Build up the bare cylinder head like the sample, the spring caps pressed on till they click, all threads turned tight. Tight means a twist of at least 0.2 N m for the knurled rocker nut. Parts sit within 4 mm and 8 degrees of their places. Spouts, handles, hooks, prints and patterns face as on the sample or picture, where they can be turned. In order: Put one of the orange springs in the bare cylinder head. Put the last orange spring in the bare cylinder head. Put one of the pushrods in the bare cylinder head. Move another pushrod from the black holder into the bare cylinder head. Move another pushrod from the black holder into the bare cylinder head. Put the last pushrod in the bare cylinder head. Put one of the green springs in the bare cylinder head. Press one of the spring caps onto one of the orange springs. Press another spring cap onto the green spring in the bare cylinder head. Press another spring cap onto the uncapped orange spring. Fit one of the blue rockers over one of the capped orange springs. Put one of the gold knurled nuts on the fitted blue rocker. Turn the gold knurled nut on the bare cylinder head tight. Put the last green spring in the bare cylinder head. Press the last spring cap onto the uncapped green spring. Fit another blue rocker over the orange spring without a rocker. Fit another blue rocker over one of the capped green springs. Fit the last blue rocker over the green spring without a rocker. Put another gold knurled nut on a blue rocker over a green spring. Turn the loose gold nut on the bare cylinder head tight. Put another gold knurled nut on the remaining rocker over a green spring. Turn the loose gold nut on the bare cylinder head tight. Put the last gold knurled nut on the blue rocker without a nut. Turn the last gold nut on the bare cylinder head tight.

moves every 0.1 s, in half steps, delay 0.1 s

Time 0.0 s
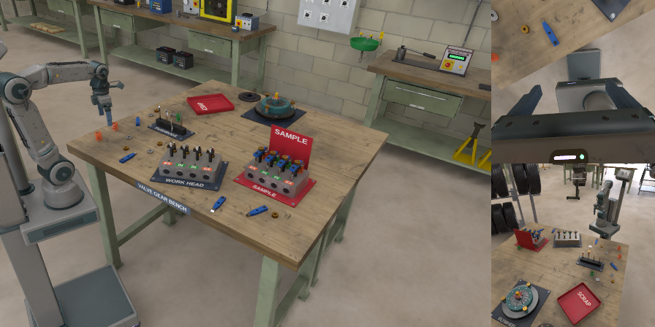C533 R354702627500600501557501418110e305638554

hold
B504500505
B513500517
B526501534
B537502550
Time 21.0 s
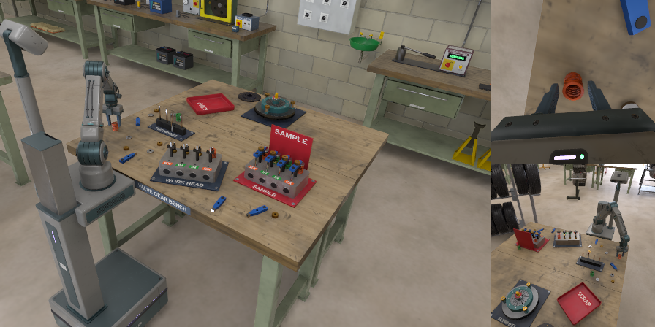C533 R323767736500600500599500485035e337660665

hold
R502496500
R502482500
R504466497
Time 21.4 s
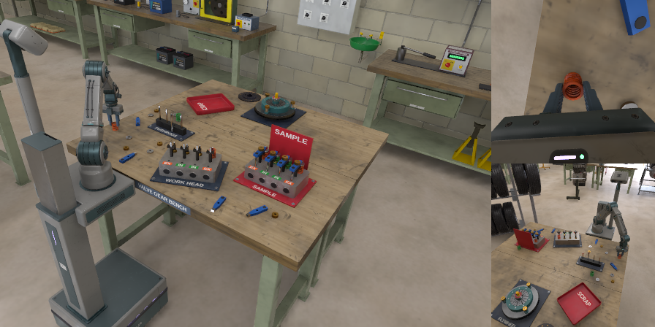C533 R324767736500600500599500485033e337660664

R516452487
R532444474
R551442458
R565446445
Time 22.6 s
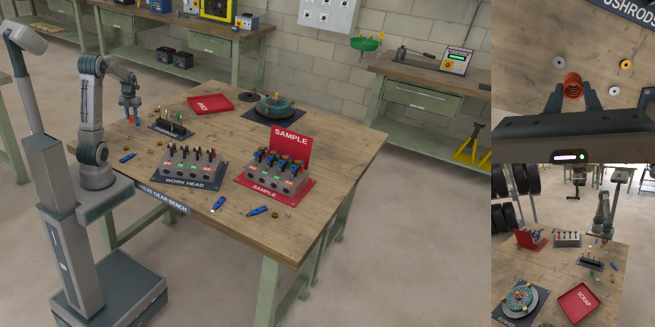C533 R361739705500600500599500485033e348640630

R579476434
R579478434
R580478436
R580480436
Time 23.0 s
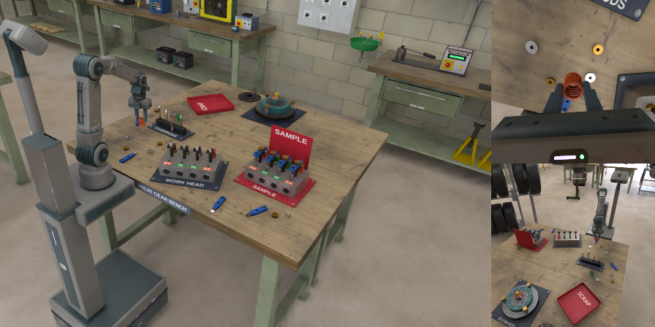C533 R379734691500600500599500485033e349638619

R579482434
R579482432
R579484434
R579486434
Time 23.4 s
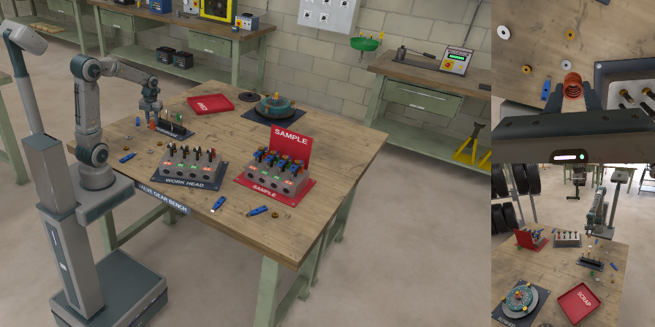C533 R397730676500600500599500485033e349637612

R579488434
R579490434500502500500
R580494436
R574500439
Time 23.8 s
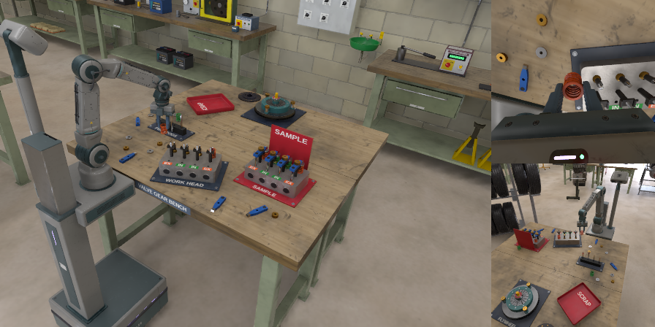C533 R414728662500600501599500484033e351637610

R560504450
R544510463
R525516481
R509518494
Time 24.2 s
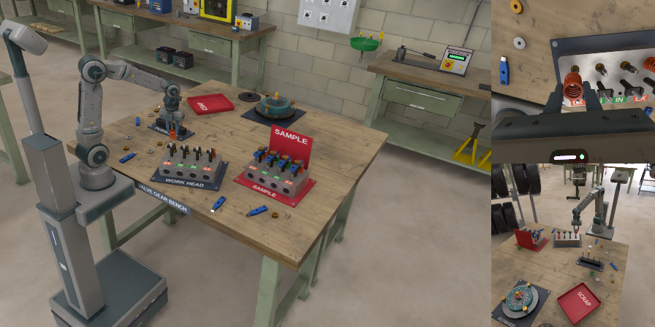C533 R426729652500600500599500484033e355637612

R500512498
hold
R500500500
hold
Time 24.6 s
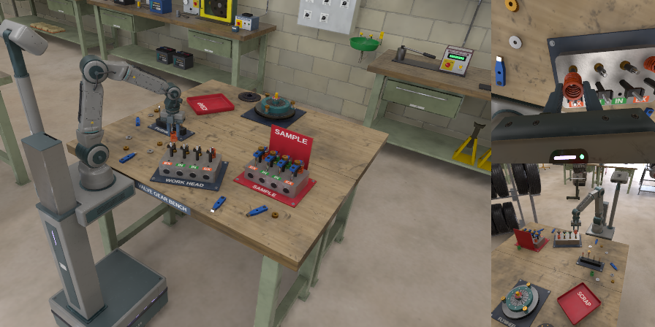C533 R427731651500600500599500484033e356637613

hold
hold
R500512500
R500526500
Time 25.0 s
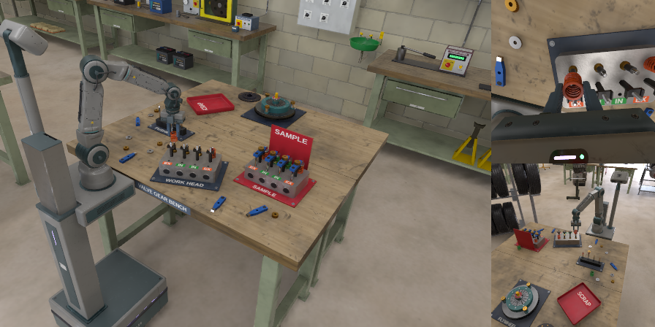C533 R427731652500600500599500484033e356637613

R500534500
R500536500
R500538500
R500538500
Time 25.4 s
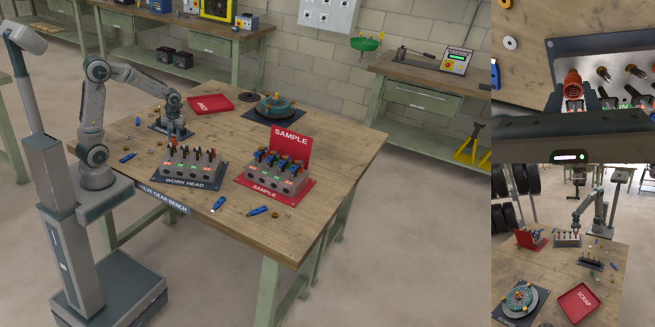C533 R427739652500600500599500484033e358638615

R500532500
R500524500
R500518500
R500516500
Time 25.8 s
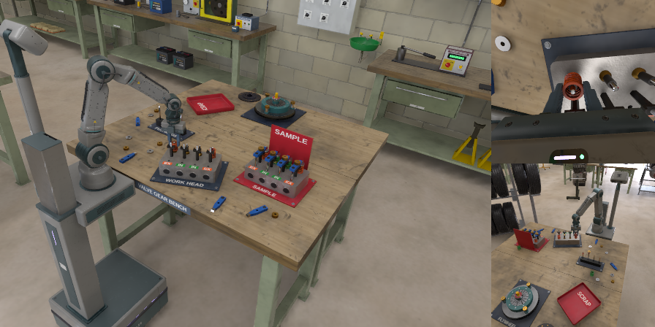C533 R427746652500600500599500484033e361639618

R500514500
R500510500
R500506500
hold
hold
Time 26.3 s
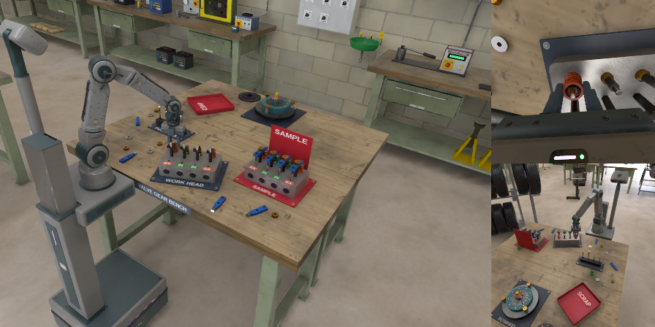C533 R427748652500600500599500484033e362640619

R500500500
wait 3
R500500500500500500510
R500500500500500500509
hold
hold
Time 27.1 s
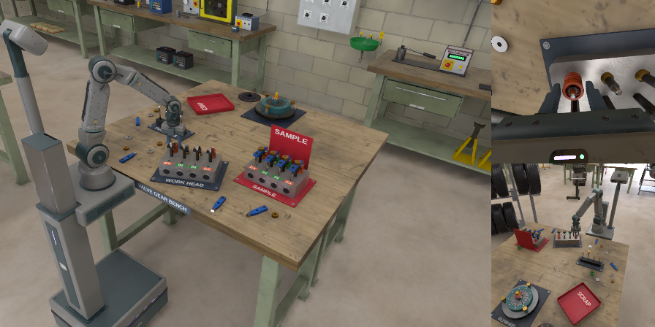C533 R427748652500600500599500484043e362640619

R500494500
R500478500
R500462500
R498454500
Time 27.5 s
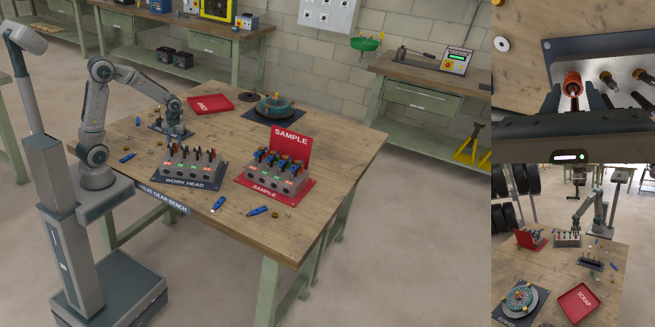C533 R427745652500600500599500484042e361639618

R500454508
R499464529
R499472557500500500483
R498478586
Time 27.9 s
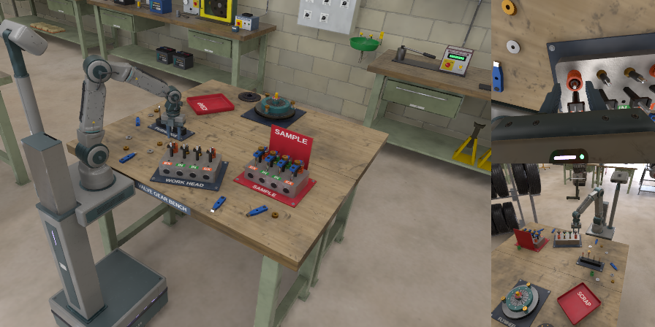C533 R426736656500600500599500484040e358638616

R497482600
R496486609
R496490611
R494494611
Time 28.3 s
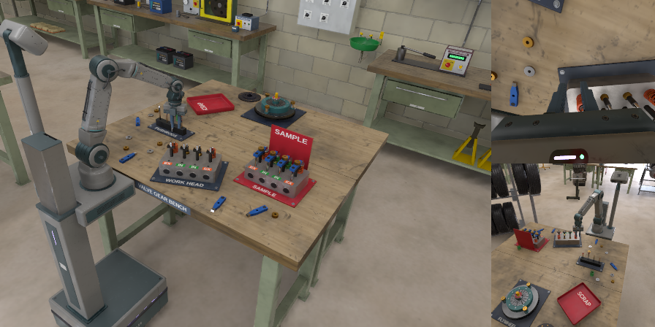C533 R426732678500600500599500484025e362641625

R494496609
R496498609
R496500609500500500500
R496504611
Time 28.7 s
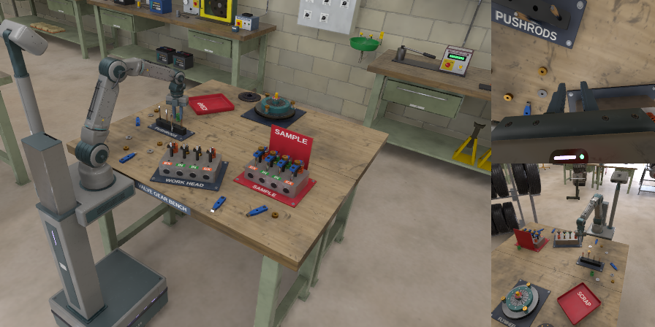C533 R424731702500600500599500484025e367647639

R496506607
R496510596
R496514578
R497518551
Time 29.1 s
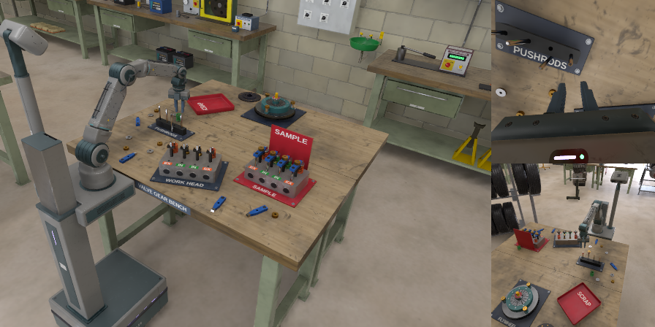C533 R423733725500600499599500484025e371657654

R499516527
R502506510
hold
R500500500
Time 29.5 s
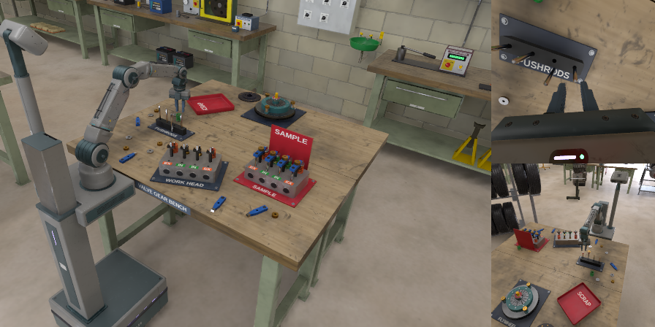C533 R423735730500600500599500484025e373662659

hold
R502504498
R505514495
R505526495
R504534497
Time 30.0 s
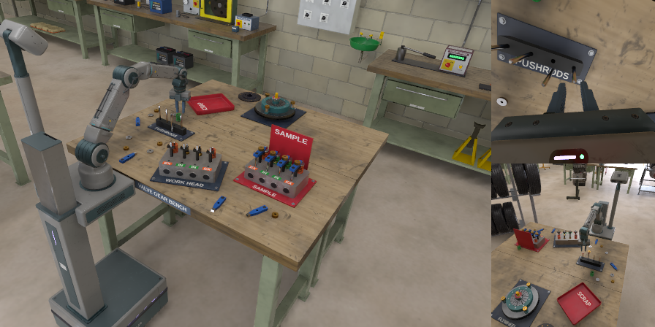C533 R423737730500600500599500484025e373662659

R502536498
R502530498
R500520498
R500510500
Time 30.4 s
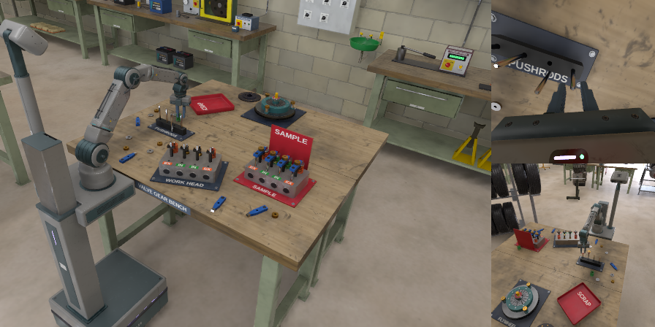C533 R424744729500600500599500484025e374663660

hold
hold
hold
R501498504
R501498506
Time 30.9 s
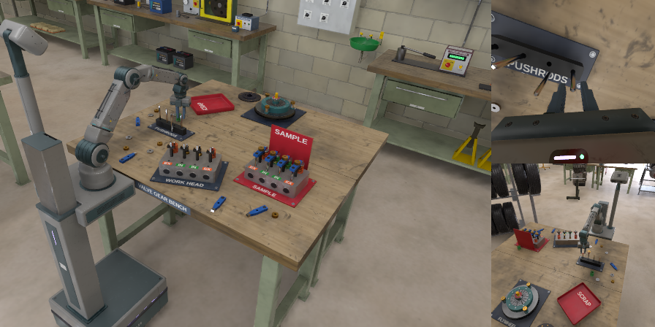C533 R424745729500600500599500484025e374663661

R501500506
hold
hold
hold
R500500498500500500475
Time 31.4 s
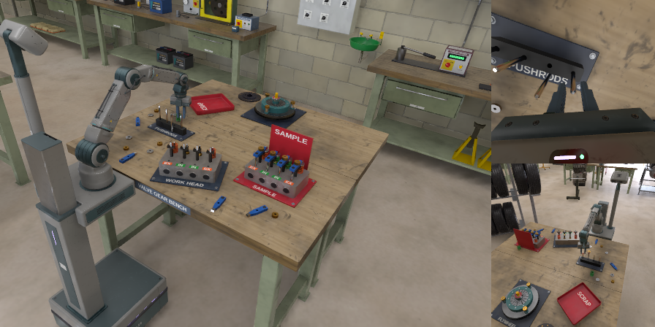C533 R424745730500600500599500484025e375664661

hold
hold
hold
R502488500
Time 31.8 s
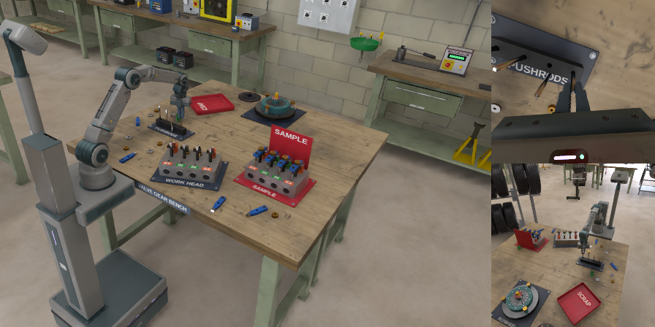C533 R424745730500600500599500484007e374664661

R502470500
R500452500
R500440500
R504438489
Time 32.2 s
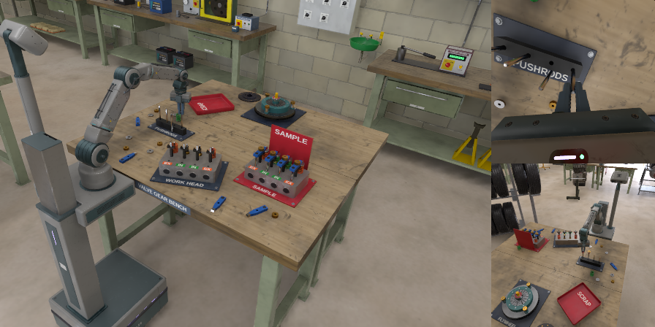C533 R424737730500600500599500484007e374663660

R511440471
R521444449
R529446429
R537450414
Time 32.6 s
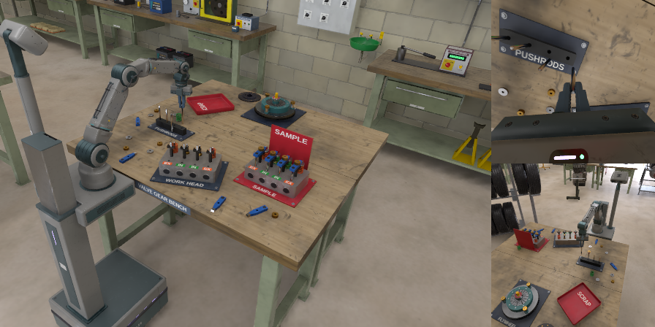C533 R427725722500600500599500484007e373658655

R538452407
R539458407
R539462407
R541466405
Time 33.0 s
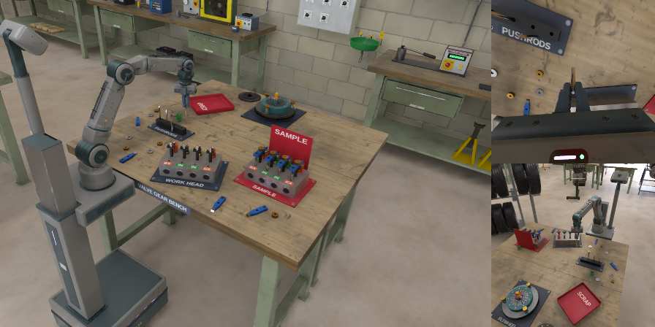C533 R436715702500600500599500484007e373651643

R541468403
R541472403
R541474403
R541476403
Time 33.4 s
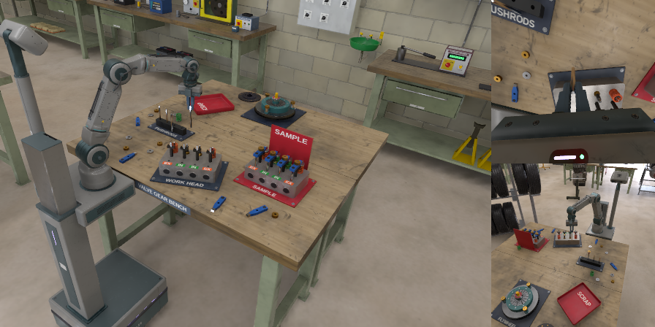C533 R445708681500600500599500484007e373646632

R540480401
R540484401
R542486400
R542490400500500500500e511500482
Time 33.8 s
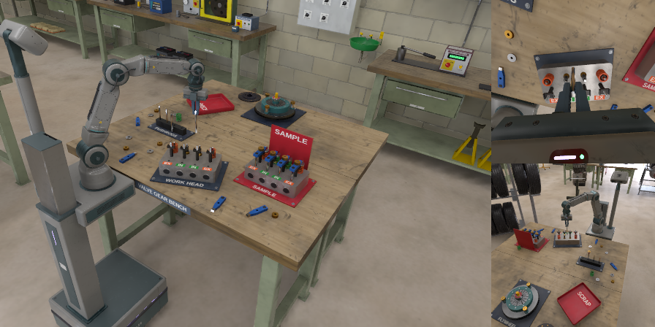C533 R455704656500600500599500484007e374644623

R542496400
R541506403
R542516400
R538530409
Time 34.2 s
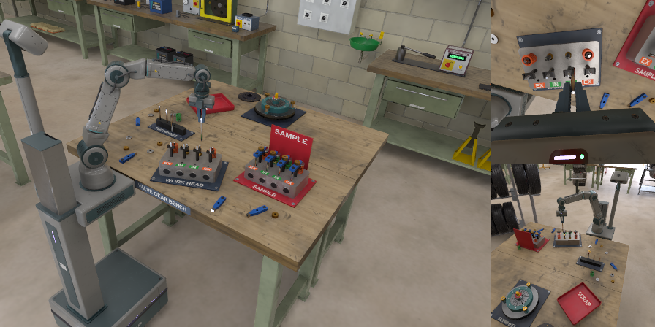C533 R463704637500600500599500484007e377644620

R529544427
R519556452500500500500
R511564473
R504560489
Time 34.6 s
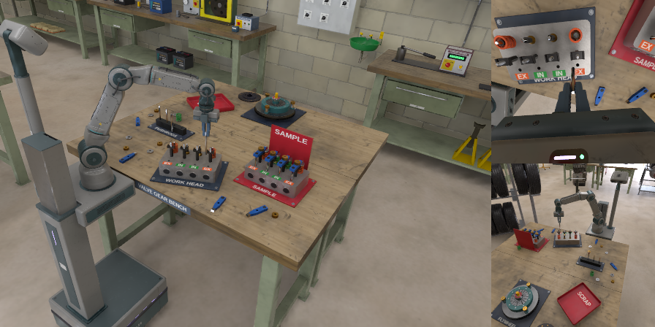C533 R469715623500600500599500484007e382646617

R502546498
R500526500
R498510500
hold
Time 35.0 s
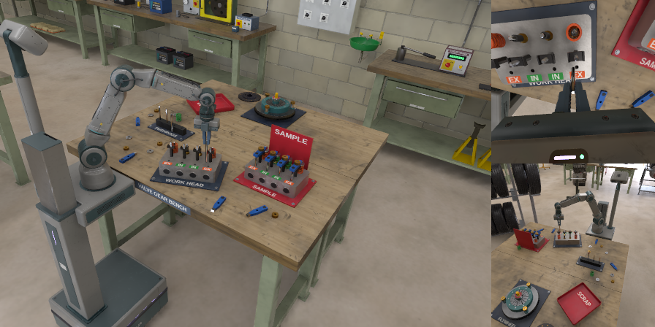C533 R470724622500600500599500484007e384647618

hold
R500500500
R504504497
R511512494
